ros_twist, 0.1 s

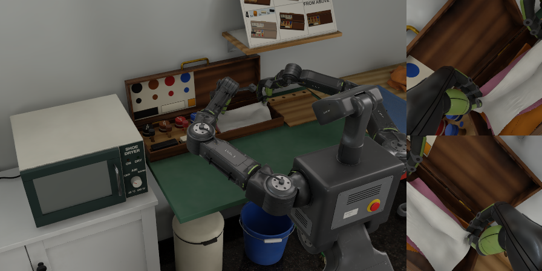R 668 -101 96, 15 3 -99, 97 20 15, 0, tips 15 42 122, 23 56 125, 7 56 125, -10 43 56, -22 42 51. L 668 93 95, 14 -2 -99, -97 21 -15, 0, tips 15 -41 126, 24 -56 126, 7 -54 126, -10 -43 56, -22 -41 51. Base. Camera -753 804 1056, 76 -33 -57, -40 -92 0

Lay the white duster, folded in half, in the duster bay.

right_twist: {linear: {x: 0.049, y: 0.000, z: -0.044}, angular: {x: 0.03, y: -0.05, z: 0.01}}
right_gripper: {position: 0.000}
right_thumb: {thumb_x: 0.000, thumb_y: 0.000, thumb_z: 0.000}
right_index: {index_x: 0.000, index_y: 0.000, index_z: 0.000}
right_middle: {middle_x: 0.000, middle_y: 0.000, middle_z: 0.000}
right_ring: {ring_x: 0.000, ring_y: 0.000, ring_z: 0.000}
right_little: {little_x: 0.000, little_y: 0.000, little_z: 0.000}
left_twist: {linear: {x: 0.049, y: 0.000, z: -0.047}, angular: {x: -0.02, y: -0.07, z: 0.00}}
left_gripper: {position: 0.000}
left_thumb: {thumb_x: 0.000, thumb_y: 0.000, thumb_z: 0.000}
left_index: {index_x: 0.000, index_y: 0.000, index_z: 0.000}
left_middle: {middle_x: 0.000, middle_y: 0.000, middle_z: 0.000}
left_ring: {ring_x: 0.000, ring_y: 0.000, ring_z: 0.000}
left_little: {little_x: 0.000, little_y: 0.000, little_z: 0.000}
cmd_vel: {linear: {x: 0.000, y: 0.000}, angular: {z: 0.00}}
